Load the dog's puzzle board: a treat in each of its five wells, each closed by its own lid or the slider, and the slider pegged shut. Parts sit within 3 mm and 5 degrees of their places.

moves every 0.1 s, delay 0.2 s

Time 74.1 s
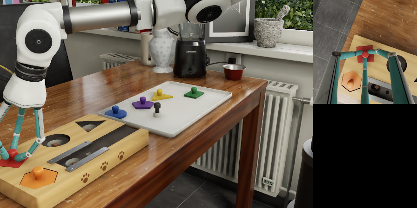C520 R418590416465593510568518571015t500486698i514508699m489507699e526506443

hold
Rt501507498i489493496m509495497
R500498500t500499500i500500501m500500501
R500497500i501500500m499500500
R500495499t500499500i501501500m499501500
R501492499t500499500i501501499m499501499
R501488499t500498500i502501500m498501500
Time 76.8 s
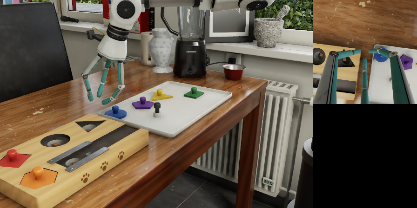C520 R459582492467593517582519555030t500478700i518510699m482510699e573504492

R513519521
R507518510
R503511503
R501505499
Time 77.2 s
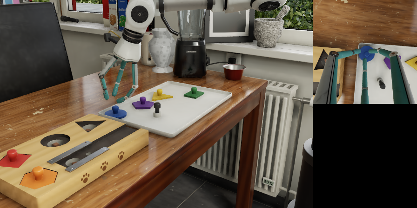C520 R467587504468593518584519551030t500478700i518510699m482510699e578505494

hold
hold
hold
hold
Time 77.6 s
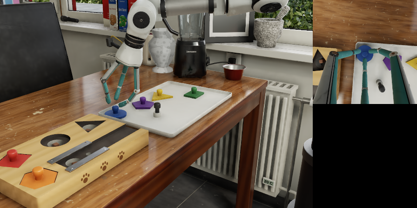C520 R467590505468593518584519551030t500478700i518510699m482510699e578506493

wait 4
R499512498t500506500i496498500m504498500
R499523498
R499524498t500506500i496498500m504498500
R500515499t500506500i496498500m504498500
Rt500501500i500500501m501500500
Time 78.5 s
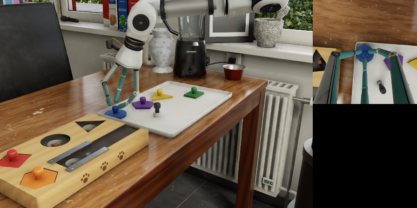C520 R467594504468593518584519551021t500484700i515509699m485509699e577508492

Rt500506497i492496497m507496497
Rt500511495i484491493m514492494
Rt500516493i478487490m520489491
Rt500515495m519489492
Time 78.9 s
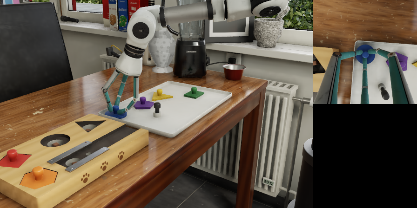C520 R467597504468593518584519551017t500486699i514508699m487508699e577508491

Rt500514495
R500494498t500509498i486491495m512493496
R500487498
R499476497500499500500i486491494
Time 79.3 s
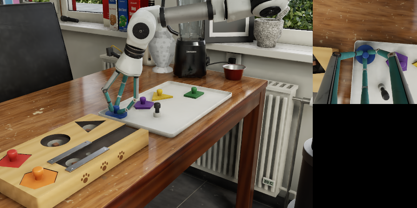C520 R467597505468593518584519551015t500488698i513508699m488507698e577508491

R497466494m513494495
R493459485500498499500
R486456472500496499500
R479461459500494500500
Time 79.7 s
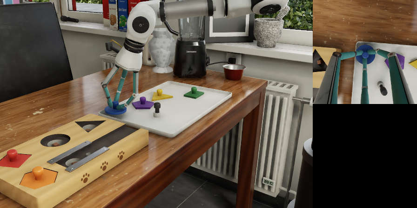C520 R466590504468593518583519552016t500487699i513508699m488507699e577505493

R474473448500493500500
R471485442500492500500
R470494438500492500500
R470497437500491500500
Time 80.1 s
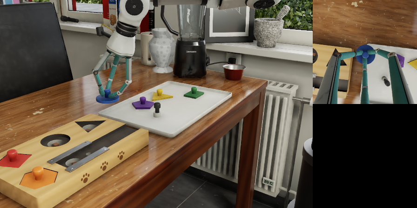C520 R459579491467593516580519557016t500487699i513508699m488507699e570503492

R471498437500491500500
R472498437500491500500
R472498437500491500500e466507472
R473500437500492500500
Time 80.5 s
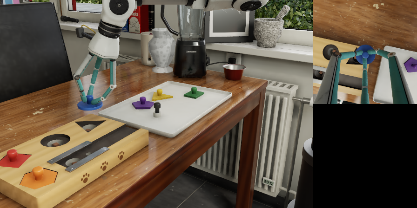C520 R449578471466593513574518564016t500487699i513508699m488507699e558504485

R474504438500492500500
R477508445500493500500
R482513456501494501500
R488515470501496501500
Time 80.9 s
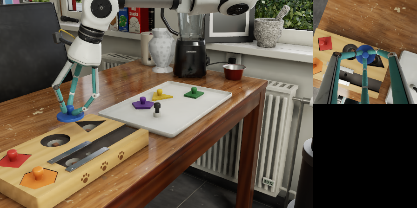C520 R440579451465593509568518571016t500487699i513508699m488507699e547506475

R494517482
R497513491m513495496
R500508497
hold
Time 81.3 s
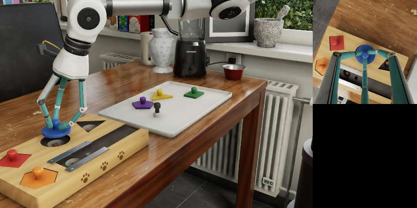C520 R436584442464593509565518574016t500487699i513508699m488507699e544508470

hold
R500499499
Ri484490494m514494495
hold
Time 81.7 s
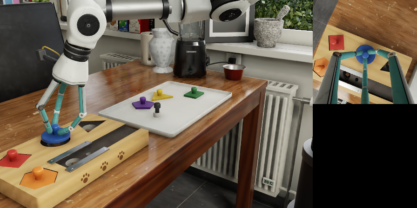C520 R436586441464593509565518574016t500487699i513508699m488508699e544509470

R499500497t500510496i483490493m515493494
R498501497499500500500
R498503497t500511496m516493494
R499504498i482489492
R500505498
R500507498
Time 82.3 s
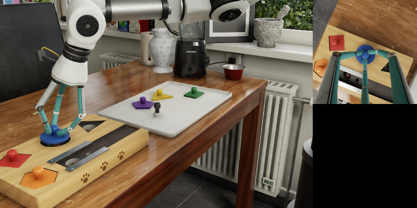C520 R435586441464593508565519574016t500488698i514508699m488508699e544509469

R500508498
R500508499
Ri481489492m517491494
R500504498t500512496i479487491m519490492
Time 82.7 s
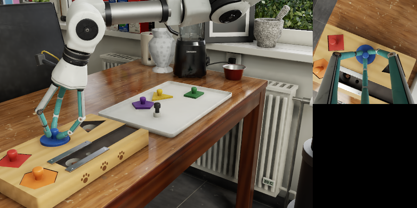C520 R435589441464593508565519574015t500488698i513508699m488508699e544510468

hold
hold
R500494498i480488491
R500487498
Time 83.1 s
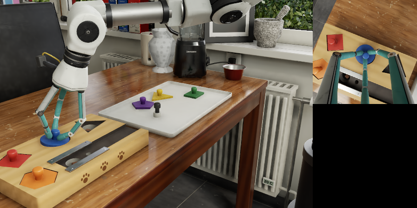C520 R435589441464593508565519574015t500488698i513508699m488508698e544510468

R500485498
Ri478489491
hold
hold
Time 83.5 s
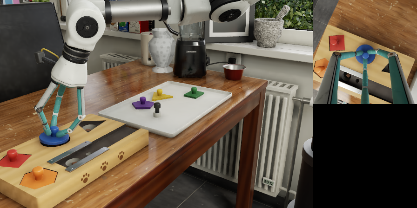C520 R435586441464593508565519574015t500488698i513507698m488508698e543509469

hold
R500501499
R501504500
R501508500
R501509499
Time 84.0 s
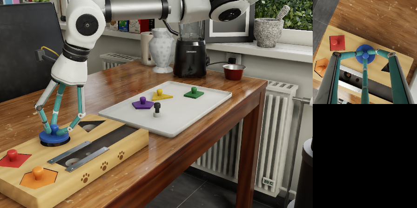C520 R435586441464593508565519574015t500488698i513507698m488508698e544509469

R501509499
R500507498501500500500
R500505499
hold
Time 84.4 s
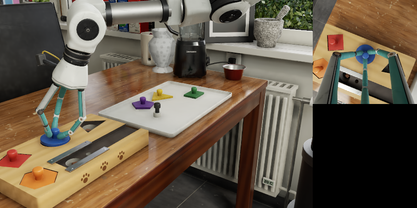C520 R435589441464593508565519574015t500488698i513507698m488508698e544510468

hold
R501500499
Rt501513496i477490491
hold
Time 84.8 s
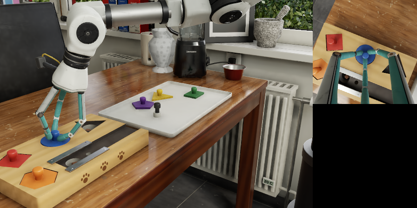C520 R435590441464593508565518574015t500488698i513507698m488508698e544510468

Rt500506498i488495496m509495497
Rt500500499i500499500m501500500
R500498498t500499500i501500500m499501500
R500496498t500499500i501501500m499501500
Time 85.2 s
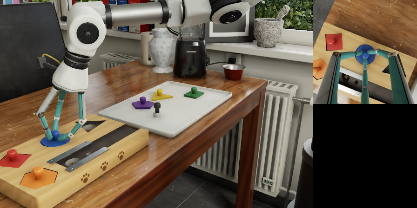C520 R435590441464593508565518574016t500487699i514507699m488508698e544510468

R500493499t500499500i501501500m498501500
R500490499t500498500i502501500m498501500
R502486502t500497500i502502500m497502500
R504480507500501500500
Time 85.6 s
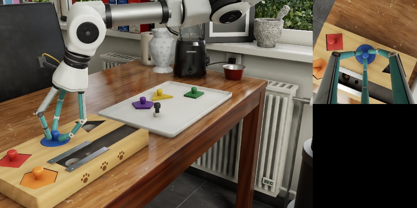C520 R435589441464593508565518574021t500485699i516509699m486509699e544509468

R510478519500504500500t500498500i500500499
R519480536500507500500t500497500i501500500m499500500
R527487550500510499500m498500501e529498529
R532493558500512499500t500498501i501501501
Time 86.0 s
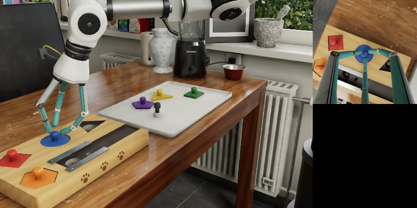C520 R437583445464593509566518573026t500482699i517510699m483511699e546507473

R534497561500512499500t500499501
R535498562500513500500
R535499562500513500500
R536499561500513500500
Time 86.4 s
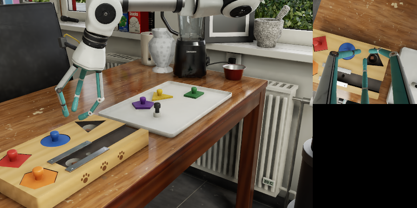C520 R447581463466593513575518564030t500479700i519511700m482511700e558507483

R536499561500513500500
R537499561500512500500
R538499561501512499500
R538498560501512499500
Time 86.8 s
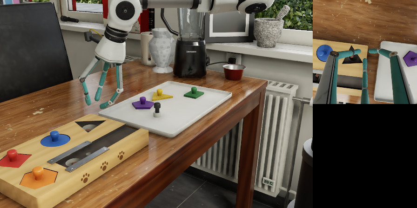C520 R459581484468593518583519552030t500479700i519511700m482511700e571505491

R538498560501513500500
R539499559500513500500
R540499559500513500500
R540499559500513500500
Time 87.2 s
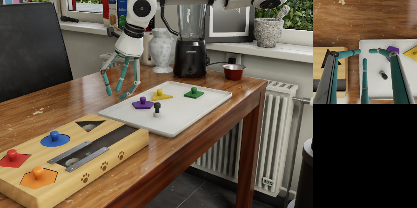C520 R472581504471593522590518540030t500479700i519511700m482511700e583502497

R541499559500513500500
R541498559500513500500
R542500558501512500500
R541503556501512500500
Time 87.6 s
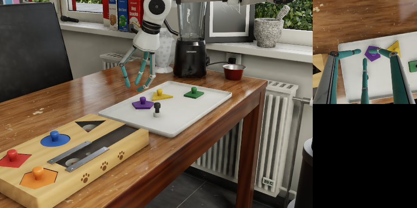C520 R485581524475593526595518526030t500479700i519511700m482511700e593499500

R538509549501511499500
R530515539500509499500
R521519526500506500500
R512520514
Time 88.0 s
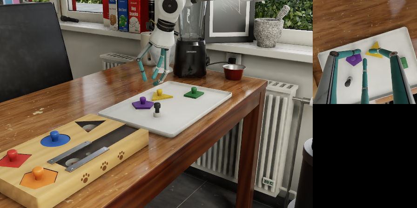C520 R499583542479593529597518514030t500479700i519511700m482511700e601497502

R506515506
hold
hold
hold
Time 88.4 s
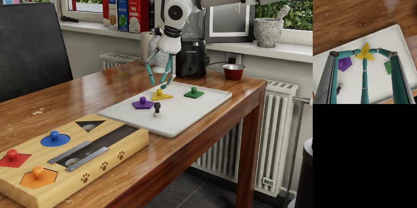C520 R503589548480593530598518510030t500479700i519511700m482511700e601499501

R500499498
hold
R500501498t500503500i497499500m502499500
R500512498t500506500i495498500m504497500
R501523498i496497500m504497500
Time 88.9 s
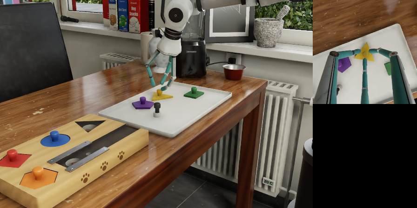C520 R503590548479593530598518510029t500480700i518510700m482511700e601499501

R501523498t500506500i496497500m504497500
R501514498t500506500i496497500m504498500
Rt500503499i496498499m503499499
Rt500508497i487493495m511494496
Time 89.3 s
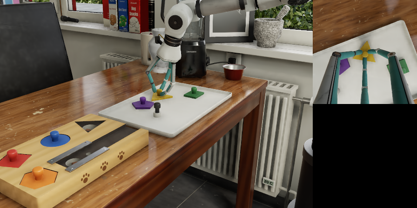C520 R503597547480593530598518510019t500486700i515508700m486508700e600501500

Rt500514494i480489491m518490492
Rt500516493i478488490m520489491
R500499499t500515494
Rt500509497i484491494m513493495
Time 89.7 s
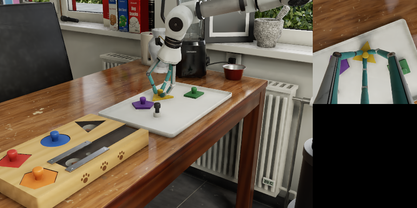C520 R503597547480593530598518510015t500488699i513507699m488507699e600501500

R500494499
R500487499i484492494
R498476497
R496464493501499500500
R491457484500497500500
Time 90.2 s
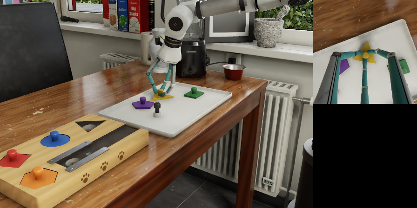C520 R503595547480593530598518510016t500487699i513508699m487507699e600500500

R482454472500493500500i485491494m515494495
R474462459500490500500
R468475449500487499500
R464487443500486499500
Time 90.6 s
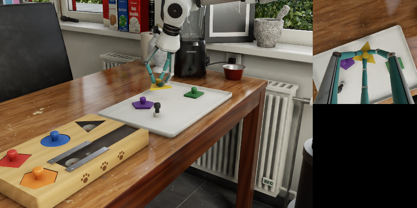C520 R500583542478593529597519514016t500487699i513508699m487507699e601496502

R463494441500486499500
R463496440500486500500
R464498439500485500500e474513490
R464498439500485500500
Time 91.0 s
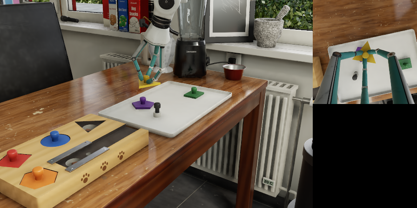C520 R488578525475593526594518529016t500487699i513508699m487507699e593498501

R464499439500485500500
R465498439500485500500
R466498438499486500500
R467499437499485501500
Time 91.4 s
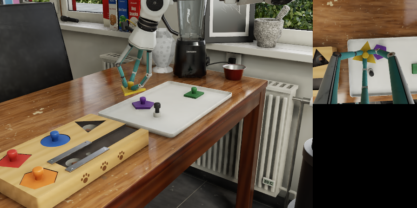C520 R475578505471593521588517544016t500487699i513508699m487507699e584502497

R467499437500485501500
R467500438500485501500t500509497i484492493m515495495
R468502439500486500500
R472507445500488500500
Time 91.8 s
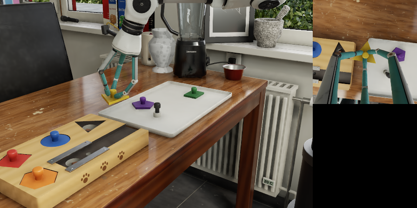C520 R464578485467593516579518558016t500487699i513508699m487507699e573504492

R478512455500490500500
R486516468500493500500
R492517482
R497514491
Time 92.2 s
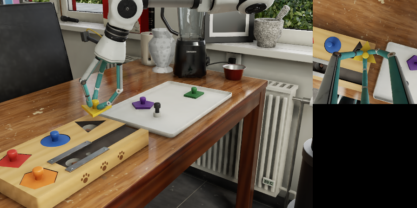C520 R454581468466593511571518568016t500488699i513508699m488508699e564507486

R499508497500499501500
hold
hold
hold
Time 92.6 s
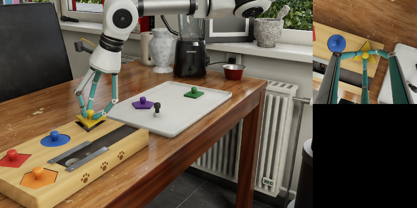C520 R453585465465593510569518570016t500488699i513508699m488508699e563508485

R499500498
R498501498500499499500
R498502498
R499503498
R500505499
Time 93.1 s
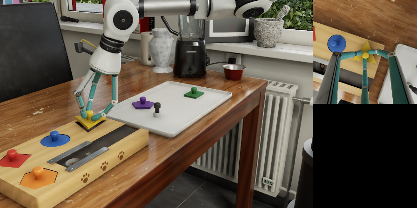C520 R453586465465593510569518570016t500488699i513508699m488508699e562508485

R500507499
R500508499
R500508498
hold
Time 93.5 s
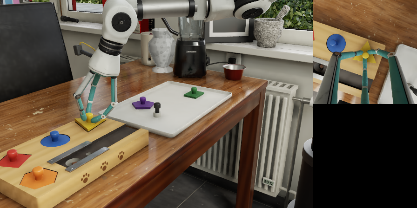C520 R452588465465593510568518571016t500488699i513508699m488508699e562509484

hold
hold
hold
hold
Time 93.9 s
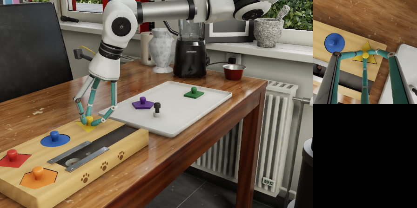C520 R452590465465593510568518571016t500488699i513508699m488508699e562510483

R501500499t500508498i482492493
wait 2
Rt500504499i491496497m508497498
R501499499t500500499i500500501m500500501
R501497499t500499500i501500500m499501500
R500496499t500499500i501501500m498501500
R500493499t500498500i501501499m498502500
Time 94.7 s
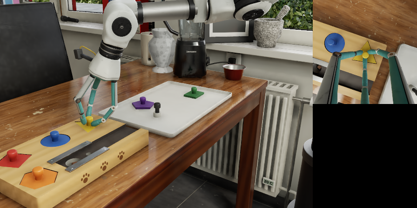C520 R452590465465593510568518571018t500486699i515508700m487507699e562510484

R500488500t500498500i502501500m498502500
R503482503501499500500t500495500i504502500m496502500
R508478510502498500500t500495500i503502500
R519479523503496499500i501501500
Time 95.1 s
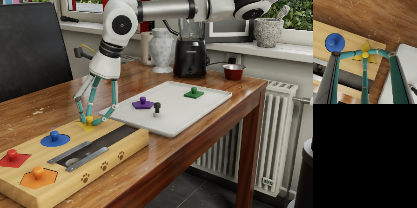C520 R453588465465593510568518571023t500484699i517510699m485510699e563509485

R530483537504494499500
R539490547505492498500
R543495552506491498500
R545497553506490498500t500499500
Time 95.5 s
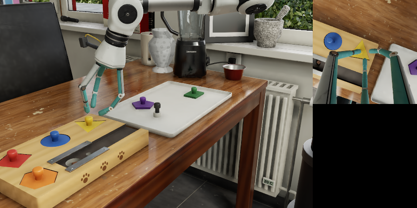C520 R459582473466593511565515574030t500479699i518511699m481511699e571504492

R545498553506490497500
R546499553506490497500
R547499553506490497500
R547499552506490497500
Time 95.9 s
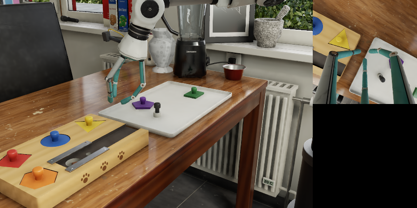C520 R473581491466593514557508582030t500478699i518511699m481511699e586499499

R548499552506490497500
R548499551505490497500
R549499551505490497500
R549498550505490497500
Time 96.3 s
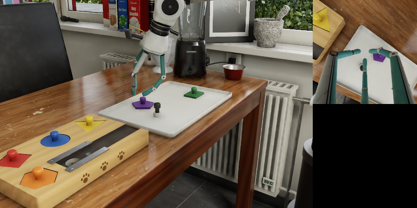C520 R489581508468593516547501588030t500478699i518511699m481511699e601494503

R550498549506490497500
R550498549506491497500
R551499549506491496500
R551498549505491496500
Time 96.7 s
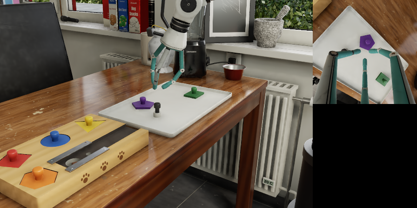C520 R505581525469593518537494593030t500478699i518511699m481511699e615488505

R551499548505490496500
R551503546505490497500
R549508543505491497500
R540515535505493497500
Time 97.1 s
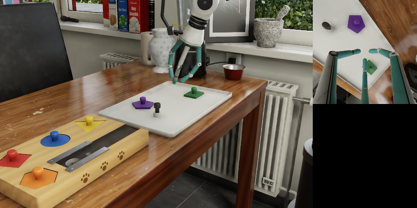C520 R522581541471594520527487596030t500478699i518511699m481511699e626483504

R530519526503495498500
R518521514502496499500
R510518507
R504512501
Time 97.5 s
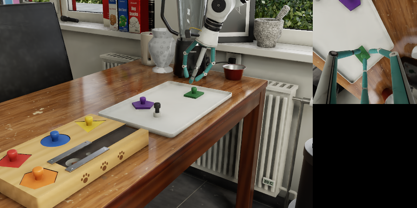C520 R535586552472593522518483597030t500478699i518511699m481511699e630482503

hold
hold
hold
hold
